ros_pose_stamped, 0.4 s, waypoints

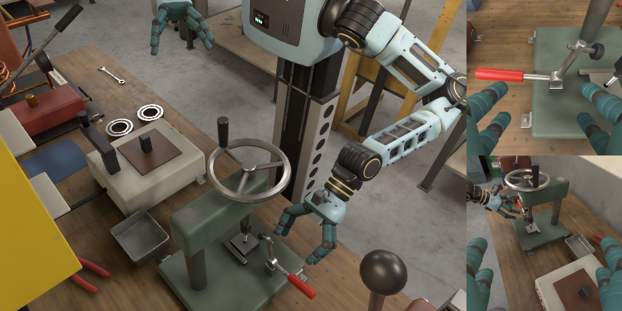R 417 -12 1243, 39 77 -51, 90 -43 5, 112, tips 19 -66 131, 19 66 131, -19 66 131, -19 -66 131. L 465 437 968, 76 0 -65, -1 -100 -1, 74, tips 19 45 131, 19 -45 131, -19 -45 131, -19 45 131. Camera 838 644 1646, -47 -53 -71, -75 66 0
right_pose: {position: {x: 0.4170, y: -0.0118, z: 1.2433}, orientation: {x: -0.727, y: -0.474, z: -0.430, w: 0.247}}
right_gripper: {position: 0.1117}
right_thumb: {thumb_x: 0.0186, thumb_y: -0.0658, thumb_z: 0.1312}
right_index: {index_x: 0.0186, index_y: 0.0657, index_z: 0.1312}
right_middle: {middle_x: -0.0186, middle_y: 0.0657, middle_z: 0.1312}
right_ring: {ring_x: -0.0186, ring_y: -0.0657, ring_z: 0.1312}
left_pose: {position: {x: 0.4649, y: 0.4365, z: 0.9682}, orientation: {x: -0.909, y: 0.008, z: -0.417, w: 0.004}}
left_gripper: {position: 0.0740}
left_thumb: {thumb_x: 0.0186, thumb_y: 0.0452, thumb_z: 0.1307}
left_index: {index_x: 0.0186, index_y: -0.0450, index_z: 0.1314}
left_middle: {middle_x: -0.0186, middle_y: -0.0450, middle_z: 0.1313}
left_ring: {ring_x: -0.0186, ring_y: 0.0446, ring_z: 0.1313}

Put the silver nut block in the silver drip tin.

right_pose: {position: {x: 0.4172, y: -0.0117, z: 1.2434}, orientation: {x: -0.727, y: -0.474, z: -0.430, w: 0.247}}
left_pose: {position: {x: 0.4831, y: 0.3401, z: 0.9430}, orientation: {x: -0.881, y: 0.003, z: -0.473, w: 0.000}}
left_gripper: {position: 0.0742}
left_index: {index_x: 0.0186, index_y: -0.0453, index_z: 0.1313}
left_middle: {middle_x: -0.0186, middle_y: -0.0453, middle_z: 0.1313}
left_ring: {ring_x: -0.0186, ring_y: 0.0444, ring_z: 0.1312}
